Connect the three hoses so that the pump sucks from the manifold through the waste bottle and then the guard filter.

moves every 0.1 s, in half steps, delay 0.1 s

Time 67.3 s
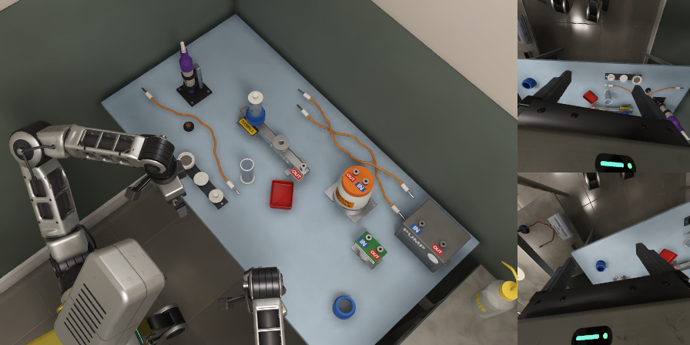C564 R502809312500600500451500587110e502765241 L447799378500600500451500587110e377756392

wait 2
L504500503501500497500
L506500508503500492500
L512500514501500486500
L516498518503502480500
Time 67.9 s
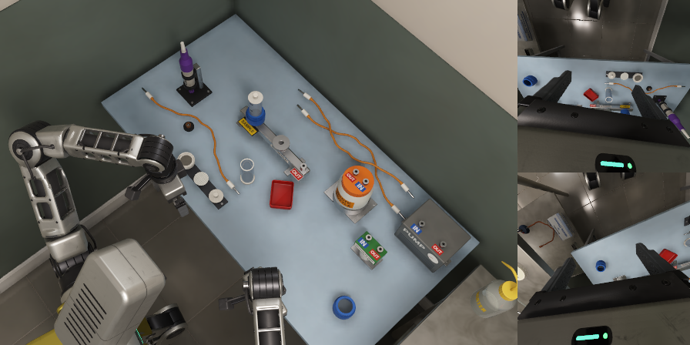C564 R502809312500600500451500587110e502765241 L448799379506600501451502587110e376758393

L523496522504502473500
L527492526506502468500
L531490538508502464500
L536488551514504461500e465526511
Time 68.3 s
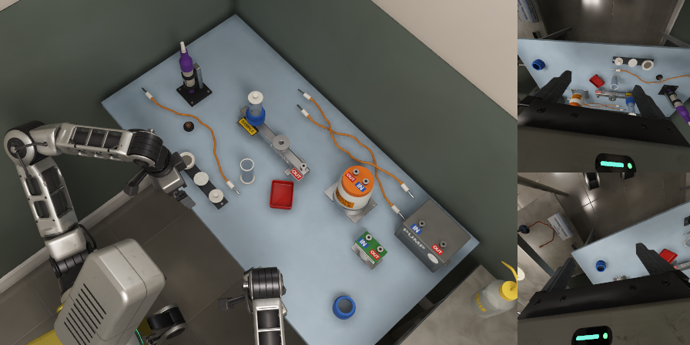C564 R502809312500600500451500587110e502765241 L454797385528596505454509588110e370763396

L538484564519504458500e463526508
L539476570524506456500e462530509
L539470574528508454500e463538511
L536462574533512451500e463542511
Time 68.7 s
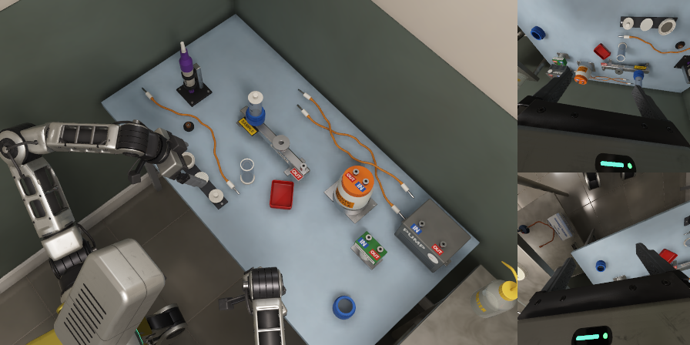C564 R502809312500600500451500587110e502765241 L462793400557580517461508592110e362769398

L535456570537514451500e464548512
L532446565541516449500e467552515
L530442552547518448500e470558516
L526436536552522448500e474562516
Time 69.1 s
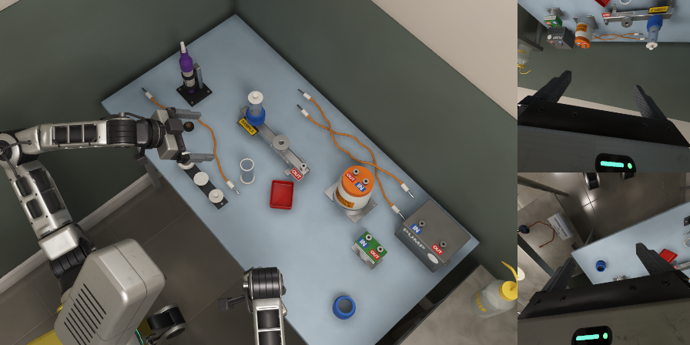C564 R502809312500600500451500587110e502765241 L469782414584547528473492596110e355780401

L523432517557524450500e482564516
L514426506562524450500e486566516
L504424495569522450500e491562514
L497426481572520453500e495558512
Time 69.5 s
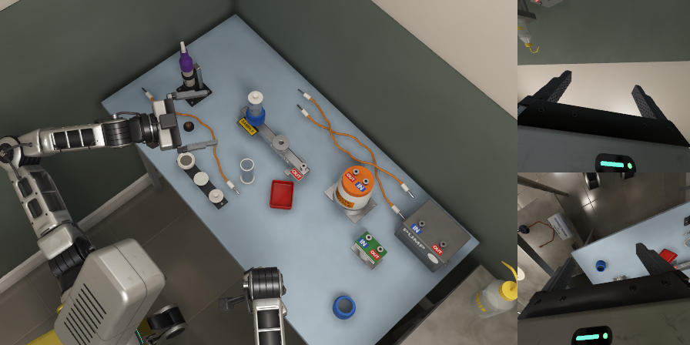C564 R502809312500600500451500587110e502765241 L473767416597500522480458588110e352793404

L495434460576518456500e504550512
L492446437580520458500
L490460413583524461500
L489478393585528460500
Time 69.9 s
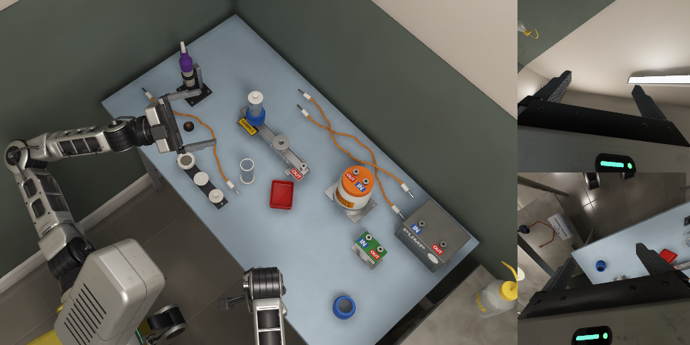C564 R502809312500600500451500587110e502765241 L471755403593464496472422556110e354804407

L487500376586532462500
L481522361590534464500e534538518
Re500496500 L477548354591536466500e535524515
L473570354591538466500e541520517
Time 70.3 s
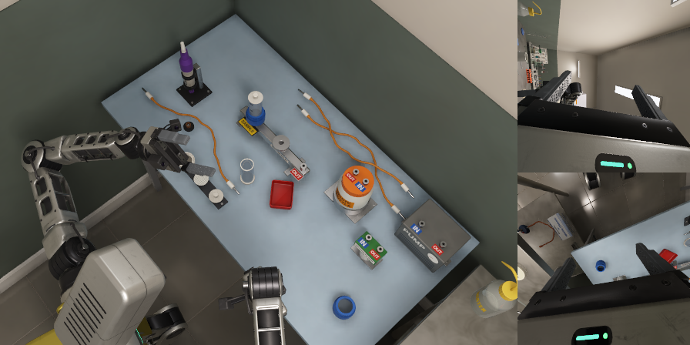C564 R502809312500600500451500587110e502765241 L467759374575459448456410508110e361812410

L468592361590542469500e547516516
L463612375591544470500e549510515
L459626393590546473500e546500514
L459636413589546476500e549494512
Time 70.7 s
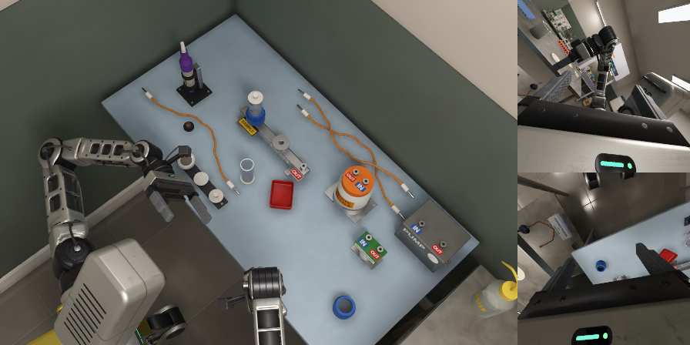C564 R502809312500600500451500587110e502765241 L460781347546493411433431471110e370814413

L460640442586546479500e553492511
L467636472584542483500e546490510
L476626501579536488500e542482507
L483614524577530491500e535476506
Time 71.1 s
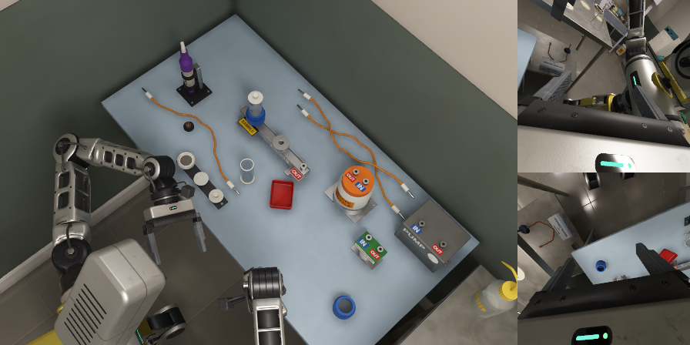C564 R502809312500600500451500587110e502765241 L453810340520544413415463462110e380812415

Re500498500 L488602542573528493500e530472502
L490590555571526497500e526470502
L492574563567522499500e527470499
L495556568561518500500e522476500
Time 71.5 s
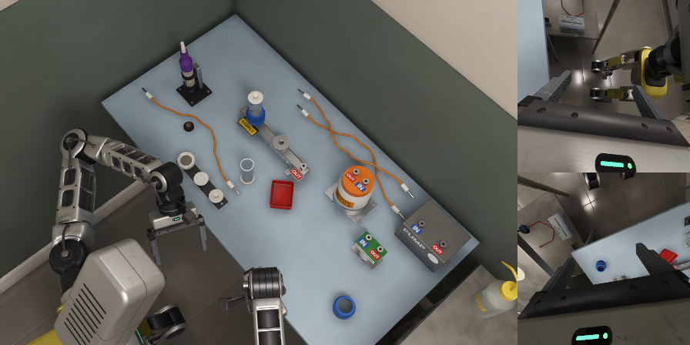C564 R502809312500600500451500587110e502765241 L451829351508582444407486466110e386806415

L496542570556516500500e521478498
L497532567551514503500e519474497
L499522562545512504500e516472496
L499512555540508504500e512478498
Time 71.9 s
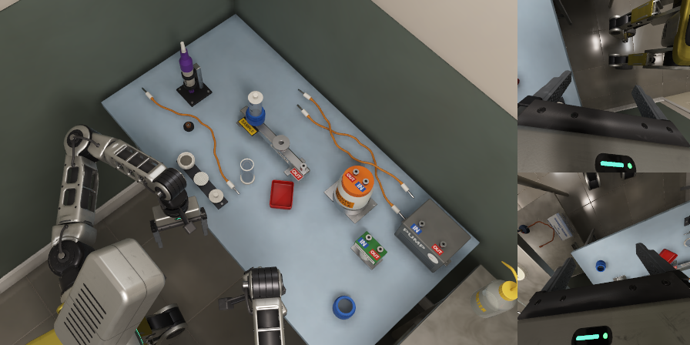C564 R502809312500600500451500587110e502765241 L450837365503597477404496473110e389801415

L498506548533506503500e510482497
L498504539526504502500
L500500530519504501500
L499500516513502502500
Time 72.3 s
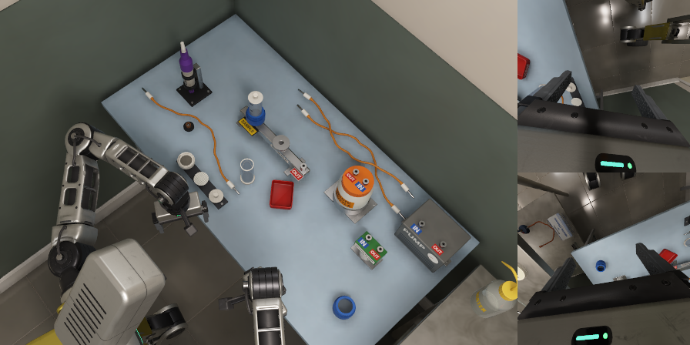C564 R502809312500600500451500587110e502765241 L450838374500600497403500476110e391798414

L499500507
hold
hold
L500500500
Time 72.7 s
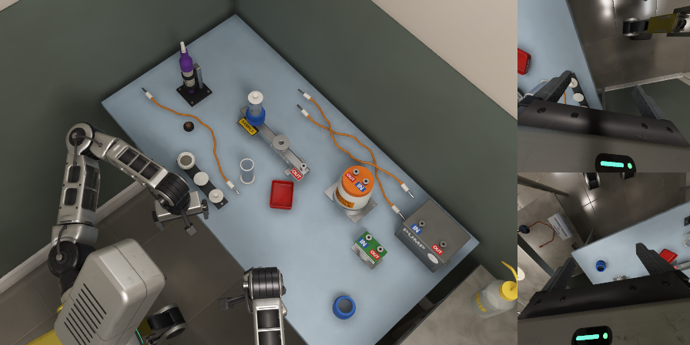C564 R502809312500600500451500587110e502765241 L450838375500600500403500476110e391798414

hold
B500500503
B501500511
B502500524
B503500538
R499500503 B504500550
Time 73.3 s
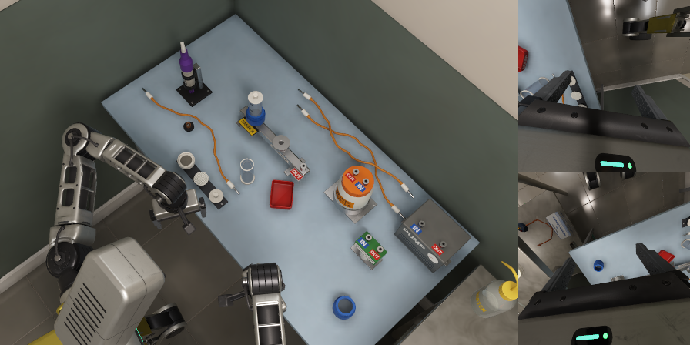C564 R501809317500600500447500585110e506765248 L446838377500600500404500471110e384798414

L498500501 B505500560
B506500568
L498500501 B506501574
R498500501 B506501577
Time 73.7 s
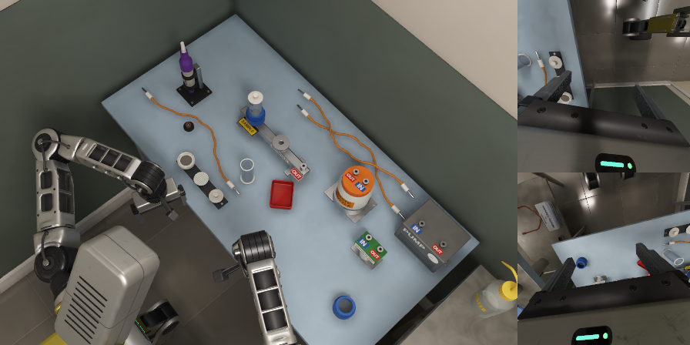C564 R496809336500600500432500574110e513765270 L430838384500600499411500454110e361798408

B506501577
B506500574
B505500568
B505500561
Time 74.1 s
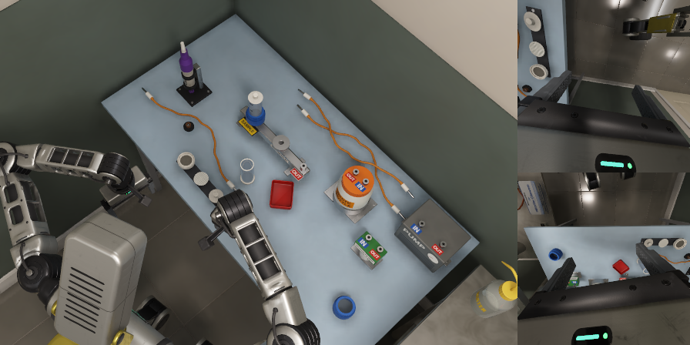C564 R484809356500600500418500557110e516765295 L410838389500600499423500436110e337798397

B504500552
R502500499 B503500540
B502500527
L502500499 B501500513
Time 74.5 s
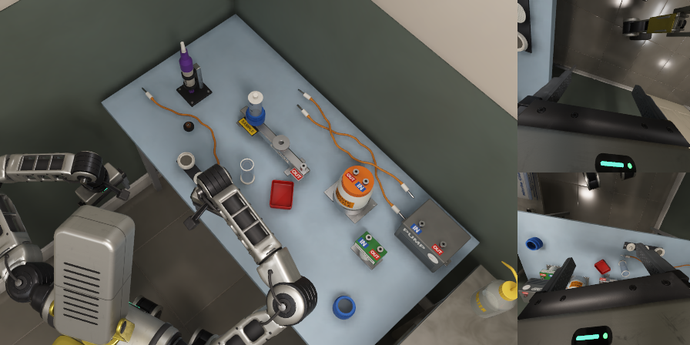C564 R475809368500600500410500544110e515765310 L396838389500600499433500425110e325798389

R502500499 L503500501 B506500503
B517500499
B532500500
B545500501
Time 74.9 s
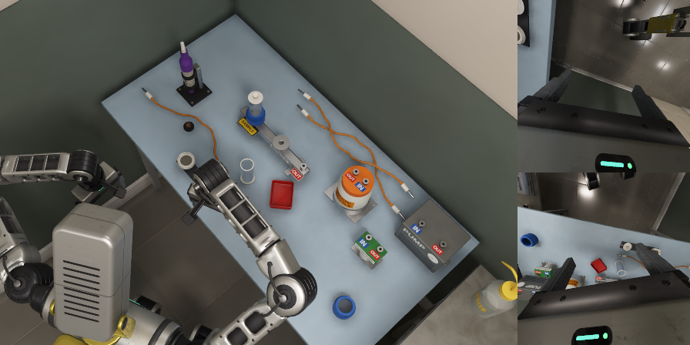C564 R476809372500600500410500543110e518765316 L397837393500600500434500425110e328798394

B555500501
B559500500
B559500500
B553500501
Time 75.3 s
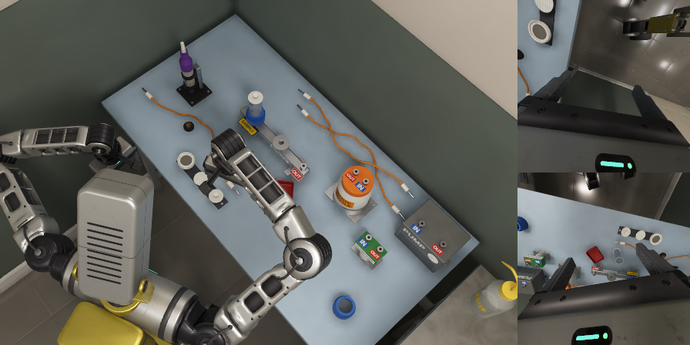C564 R486809393500600500410500543110e529765338 L407838415500600499434500425110e338798416

B543500501
B530500500
B515500500
hold
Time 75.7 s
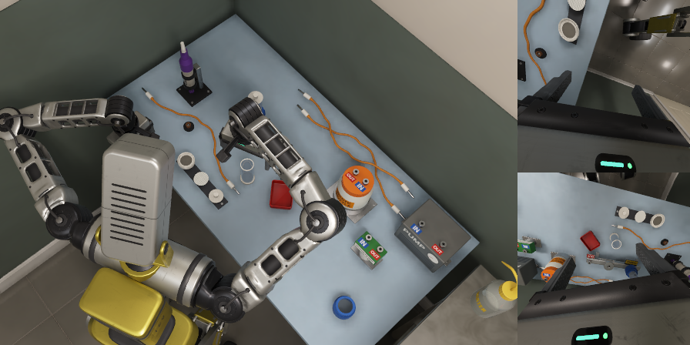C564 R493809409500600500410500543110e535765351 L415838430500600499434499424110e344798429

hold
hold
hold
hold
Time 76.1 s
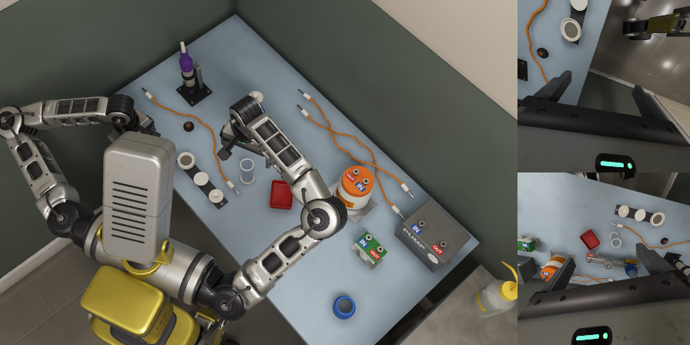C564 R493809409500600500410500543110e535765351 L414838429500600499435500424110e344798428

hold
R497502490502504499460 L505500509500500500460
R495508482501512497460 L510502519500500500460
R492526484502520495460 L516514530501502502460
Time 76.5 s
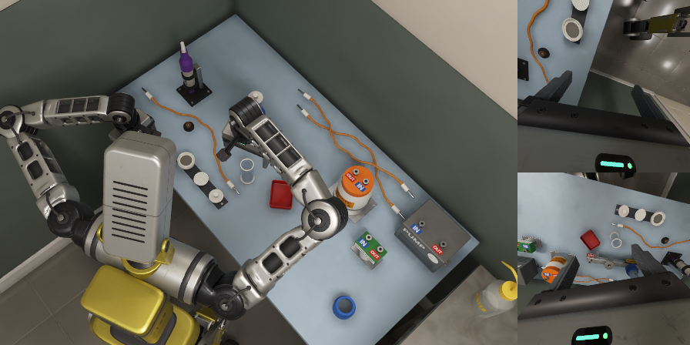C564 R492809407501600500411501546070e535765349 L416838432500600500435500424077e345798429

R488546490503526494462 L519528540504502503460
R486560499505532493500 L520534546504502503464
R480564504505534493500e487496514 L515534546504502503500
R473564512506534495500e477494526 L513534547505502502500
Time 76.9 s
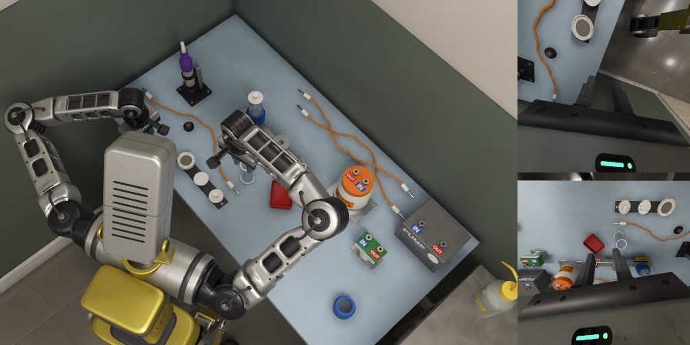C564 R489821406507600503424503565032e534765351 L419844441498600501433500425032e349800432

R467566519506534495500e471496535 L511534551505502502500
R463568524506536495500 L508532554505504502500
R457568530506536495500 L504530554506504503500
R452568534506536495500 L501528554506502503500
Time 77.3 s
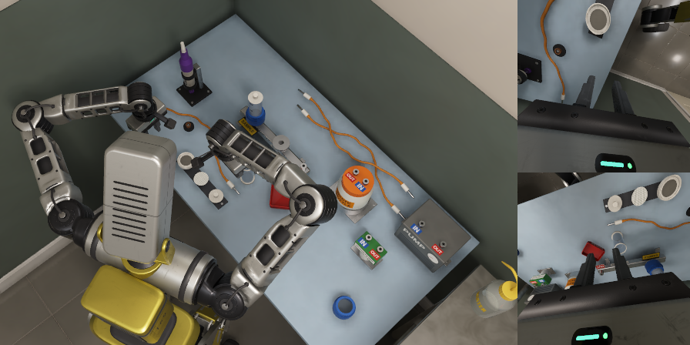C564 R481835411512599505443503582032e526765360 L421851452496600505432501427032e353802434

R451566539506536495500 L498526553505502502500
R452560541506536495500 L495522555505502502500
R453556543506536495500e428516556 L493520551505504504500
R456552541505536493500 L492516549505504504500
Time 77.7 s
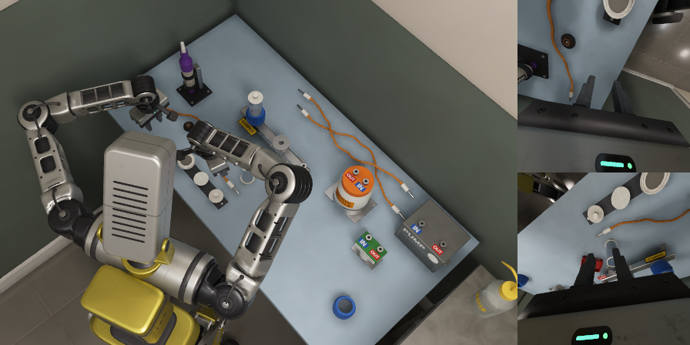C564 R471849420518598505467502594032e512768373 L420856463494599509430502428032e355804435

R460548539503534494500 L491514548506502503500
R462542536503534494500 L487512545505502502500
R466538534503536492500 L488512542505504504500
R471534531503536492500e447540532 L487512541505504504500
